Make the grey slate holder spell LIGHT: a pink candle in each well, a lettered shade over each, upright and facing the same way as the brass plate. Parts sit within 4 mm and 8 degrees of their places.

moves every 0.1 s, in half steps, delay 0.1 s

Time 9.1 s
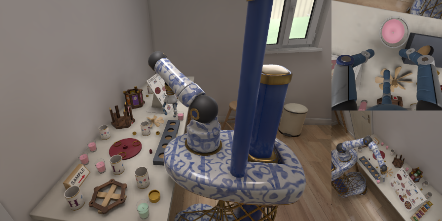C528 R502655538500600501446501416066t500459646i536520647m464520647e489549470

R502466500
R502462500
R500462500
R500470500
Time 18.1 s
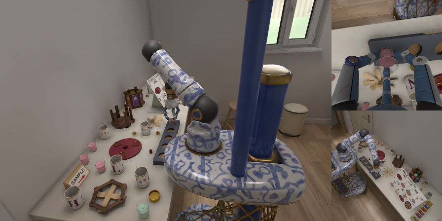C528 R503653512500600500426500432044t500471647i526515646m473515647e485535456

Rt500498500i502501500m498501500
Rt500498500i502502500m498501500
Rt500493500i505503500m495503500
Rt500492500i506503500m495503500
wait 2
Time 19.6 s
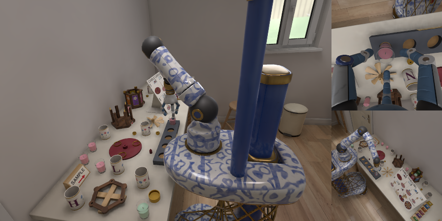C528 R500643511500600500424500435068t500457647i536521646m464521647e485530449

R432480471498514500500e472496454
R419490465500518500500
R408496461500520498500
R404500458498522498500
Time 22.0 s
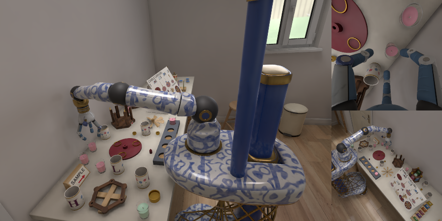C528 R383643463501600500402501518069t500458647i537521646m463521647e451570420

R492524499
R496514501
R498508500
hold
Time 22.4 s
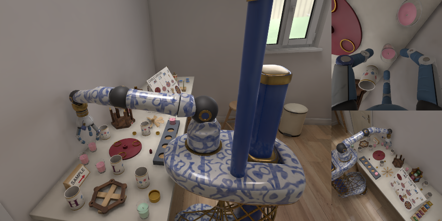C528 R382647463500600500402500518069t500458647i537521646m463521647e451573421

R500500500
R500498500500502500500
hold
hold
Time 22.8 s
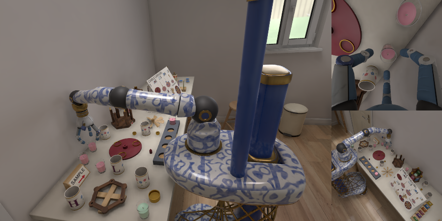C528 R382647463500600500402500519069t500458647i537521646m463521647e451573421

R496506503500498500500t500502500i498499500m502499500
R490514504t500504499i496498499m504498499
R492530503t500502500i498499500m502499500
R496544503t500503500i497498500m503498500
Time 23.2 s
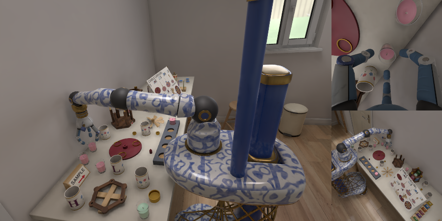C528 R381651463501600500402500518063t500460646i534520646m466520646e451577424

R498540500t500499500i500500501m499500500
R500528500m499500500
R500512500t500499500
hold
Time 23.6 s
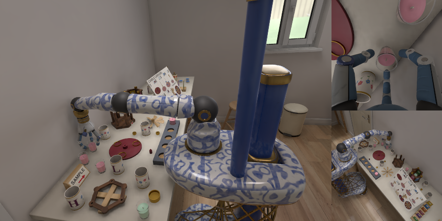C528 R380657463500600500402500518064t500460646i534520647m466520646e450580425

hold
Rt500502500i497498500m502499500
Rt500505500i495497500m504498500
hold
Rt500505500i495497500m504498500
Rt500505500i495497500m504498500
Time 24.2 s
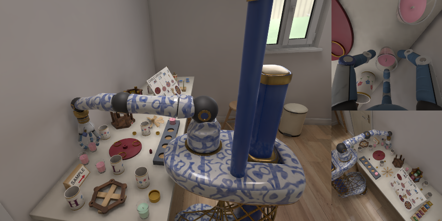C528 R380657463500600500402500518055t500464646i530517647m469518646e450580425

Rt500505500i495497500m504498500
Rt500505500i495497500m504498500
Rt500505500i498499500m504498500
Rt500499500i500500499m504498500
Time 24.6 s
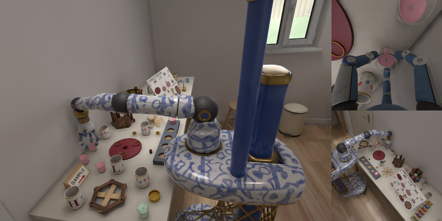C528 R380657463500600500402500518045t500469647i526515647m473516646e450580425

Rm504498500
Rm504498500
Rt500501500m499500500
Rt500505499i495497499m503498499
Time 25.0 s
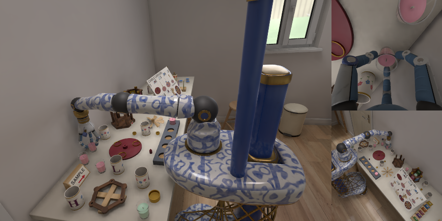C528 R380657463500600500402500518044t500468647i527515646m476514647e450580425

Rt500508498i490494497m507495497
Rt500510497i488493496m511494496
R500490500
R502476502
R504460501
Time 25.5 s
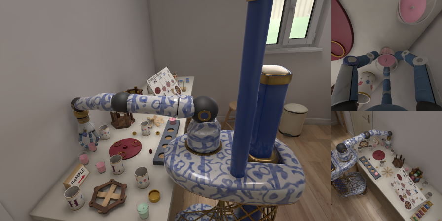C528 R380656463500600500402500518041t500470646i525515646m477513646e450579424

R508444501
R521432505e503448471
R538424508
R557428515
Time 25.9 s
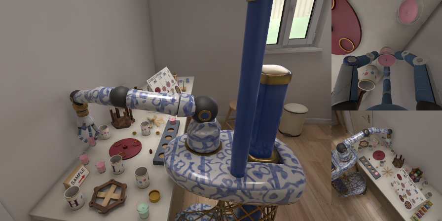C528 R384643464500600500402500518041t500470646i525515646m477513646e451567419

R574438518500498500500
R587458522
R595476524500500498500e525440467
R600490526e524450476
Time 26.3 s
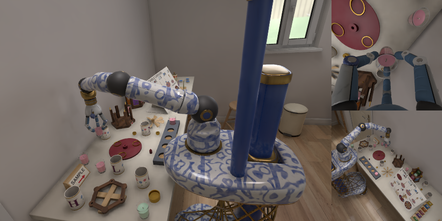C528 R401632469499600500402499517041t500470646i525515646m477513646e457550410

R601498523e524454484
R602500525e525456490
R600500526e524460498
R600500528e525462504
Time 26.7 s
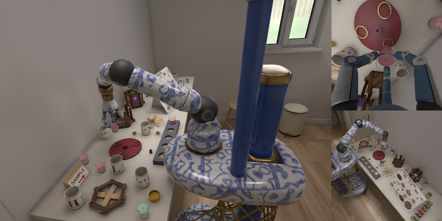C528 R423631474499600500402499518041t500470646i525515646m477513646e462540408

R600500528e526466508
R600500528500500500500e524468512
R602500527e525468516
R600500528e524470520
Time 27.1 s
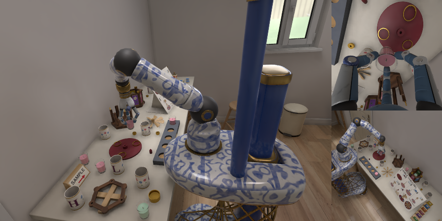C528 R445631480499600499402499518041t500470646i525515646m477513646e468532411

R600500526e524474522
R600498528502500498500e525476526
R598498528e525478530
R598500528e526480534
